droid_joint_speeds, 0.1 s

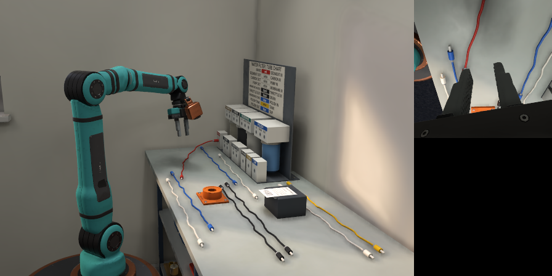R joints -39 -8 107 -13 87 118, 473 272 171, 6 -24 -97, 98 21 1, 29. Camera -33 -1621 623, 30 92 -24, 95 -31 0

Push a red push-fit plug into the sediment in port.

[0.26, -0.26, 0.22, 0.25, -0.05, 0.37, 0.74]
